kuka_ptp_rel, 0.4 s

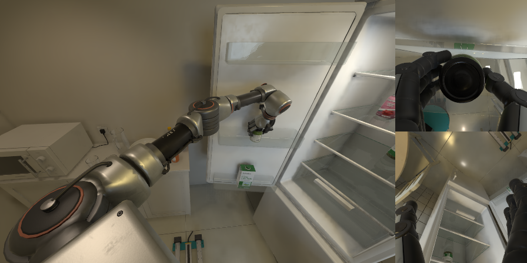R joints 144 44 -112 107 130 -97 -32, 496 -271 638, 0 0 -100, 0 100 0, 126, tips 0 -75 145, 23 74 147, 0 74 147, -23 74 147. L joints 94 11 -87 34 -114 84 -30, 812 204 411, 34 28 -90, 59 -81 -3, 52, tips 0 37 144, 23 -22 146, 0 -33 147, -23 -28 147. Torso joints 867. Head 40 33. Camera 119 58 818, 64 54 -54, 64 -77 0

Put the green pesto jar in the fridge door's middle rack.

R: PTP_REL {A1 0.03, A2 -0.01, A3 0.02, A4 0.04, A5 0.03, A6 0.00, A7 0.05}
L: PTP_REL {A1 -0.41, A2 0.42, A3 -0.17, A4 0.92, A5 -0.08, A6 -0.23, A7 0.62}
L: GRIP(36.6)
